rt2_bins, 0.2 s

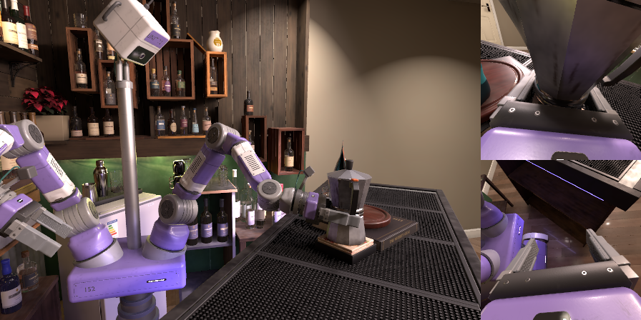R 436 -85 102, -5 74 -68, 99 10 3, 94. L 473 613 110, 50 85 -16, 86 -51 0, 84. Camera 1101 170 360, -96 22 -15, 22 97 -1

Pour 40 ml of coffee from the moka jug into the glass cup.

0 128 128 128 128 128 128 0 128 128 128 128 128 128 53
